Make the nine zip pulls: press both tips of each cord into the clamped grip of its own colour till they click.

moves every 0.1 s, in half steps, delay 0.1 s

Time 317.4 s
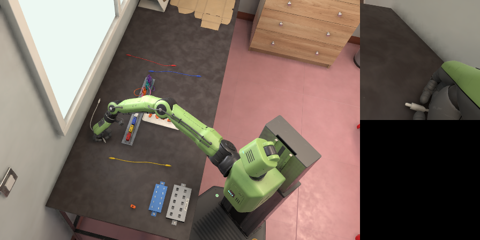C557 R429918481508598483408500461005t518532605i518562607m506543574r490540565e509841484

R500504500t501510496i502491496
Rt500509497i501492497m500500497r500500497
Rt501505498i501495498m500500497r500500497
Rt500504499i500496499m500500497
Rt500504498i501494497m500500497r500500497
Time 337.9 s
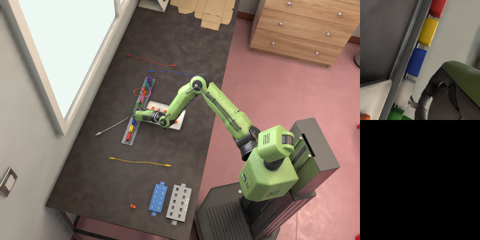C557 R471903524462532587408501460000t518540606i518557609m506545563r490543555e550825510

R504510500t506528476
R504512500500500498500
R504516500
R504518502500502498500
R504514502
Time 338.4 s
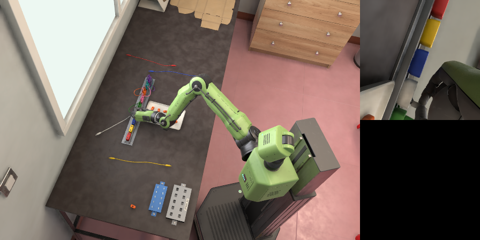C557 R471904524463532587408501460000t518541606i518558609m506545563r490543555e549825509

R506514501
Ri508471474
R504516500
R502516500
hold
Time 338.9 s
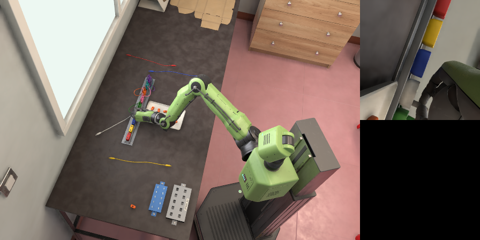C557 R471904524463532587408500461000t517542606i518559609m506545563r490543555e548826509

Rt506525477
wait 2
R502510500
R502502500t506524479i507471476
R502500500500498498500t503513491i503484491
Rt499500500i500499500
